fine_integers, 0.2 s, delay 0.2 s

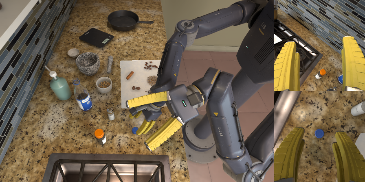R 705 255 81, 41 13 -90, 31 -95 0, 65. L 728 400 397, 92 34 -20, 39 -77 50, 93. Camera 758 575 788, -8 -59 -81, -100 9 4
70522,25543,8107,-29621,-4674,-6713,6535,72795,40031,39676,21179,10080,19128,9332

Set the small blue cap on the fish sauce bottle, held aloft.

70656,25541,7714,-29581,-4675,-6889,4851,72788,40006,39614,21200,10039,19088,9308
